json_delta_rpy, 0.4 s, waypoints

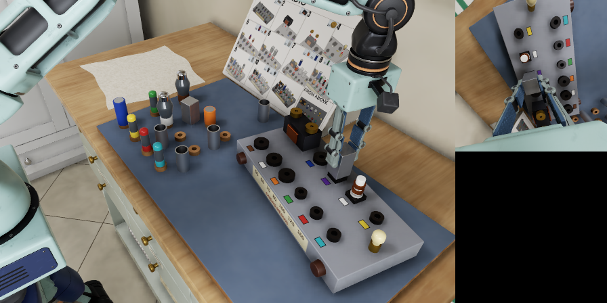R 606 -221 134, 0 0 -100, -98 21 0, 33. Base. Camera 117 -523 600, 44 61 -66, 81 -59 0

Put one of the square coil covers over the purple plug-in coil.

{"arm": {"position": {"x": -0.6, "y": -0.7, "z": -3.4}, "rotation": {"roll": -0.4, "pitch": 0.3, "yaw": 0.0}, "grip": 0.00}}
